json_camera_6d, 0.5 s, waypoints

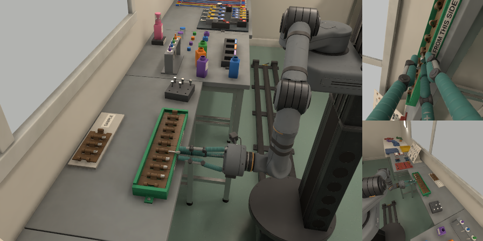R 6 106 1025, -99 -12 13, 14 -10 98, 19. Base. Camera 721, 0 -81 -59
{"arm": {"position": [0.006, 0.106, 1.025], "rotation": [0.100, -0.988, -0.119, 0.138, -0.105, 0.985], "gripper": 0.019}, "base": [0.000, 0.000, 0.000]}

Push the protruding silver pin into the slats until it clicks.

{"arm": {"position": [0.014, 0.090, 1.028], "rotation": [0.101, -0.988, -0.119, 0.138, -0.105, 0.985], "gripper": 0.020}, "base": [0.000, 0.000, 0.000]}
